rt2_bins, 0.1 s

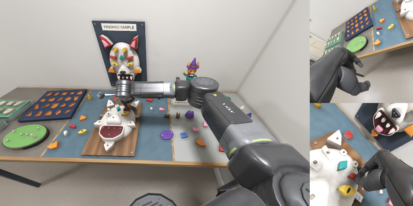R 582 -41 91, 2 0 -100, 99 -14 2, 0, tips 15 38 124, 17 49 125, 6 43 69, -10 40 61, -21 39 55. L 271 419 225, 0 0 -100, -100 0 0, 24, tips 15 -20 124, 15 -74 125, 6 -44 74, -10 -40 66, -21 -39 59. Base. Camera 84 -28 551, 69 -27 -67, -35 -94 1

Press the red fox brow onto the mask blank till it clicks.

0 128 128 128 128 128 128 255 128 128 128 128 128 128 128 128 128 128 128 128 128 128 128 128 128 128 128 128 128 190 128 128 128 128 128 128 128 128 128 128 128 128 128 128 128 128 128 128
